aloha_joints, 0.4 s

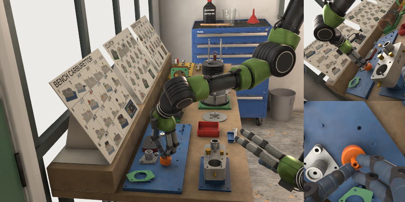R joints -23 22 67 -38 -75 -105, 606 -70 51, 1 0 -100, -70 72 0, 0, tips 0 -7 144, 12 11 147, -12 3 144. L joints 31 -19 101 59 -108 -63, 380 136 163, 56 -83 6, -51 -40 -76, 126, tips 0 75 145, 12 -74 147, -12 -74 147. Torso joints 776. Base. Camera 622 869 608, 1 -93 -37, -100 1 -6
[0.548, -0.335, 1.766, 1.024, -1.887, -1.107, 1.00, 0.000, 0.075, 0.145, 0.012, -0.074, 0.147, -0.012, -0.074, 0.147, -0.401, 0.376, 1.170, -0.670, -1.309, -1.840, 0.00, 0.000, -0.007, 0.144, 0.012, 0.011, 0.147, -0.012, 0.003, 0.144, 0.776, 0.000, 0.000, 0.000]

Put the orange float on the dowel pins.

[0.548, -0.335, 1.766, 1.024, -1.887, -1.106, 1.00, 0.000, 0.075, 0.145, 0.012, -0.074, 0.147, -0.012, -0.074, 0.147, -0.401, 0.370, 1.214, -0.664, -1.339, -1.865, 0.00, 0.000, -0.002, 0.142, 0.012, 0.001, 0.143, -0.012, 0.001, 0.144, 0.776, 0.000, 0.000, 0.000]
